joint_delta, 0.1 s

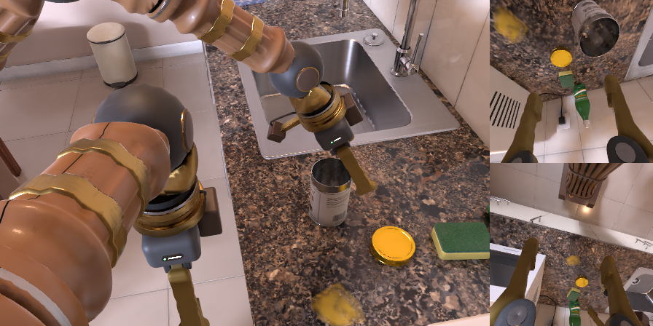R joints 133 17 66 112 126 70 -101, 364 -34 303, 0 0 -100, 0 100 0, 100. L joints 133 -14 -5 86 29 -20 -17, 631 169 224, 47 -3 -88, 5 100 0, 100. Torso joints 541. Camera 418 -280 710, 6 70 -71, 99 -15 -7

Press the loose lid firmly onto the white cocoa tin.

R500500500499501501499500 L400502513434502599496500
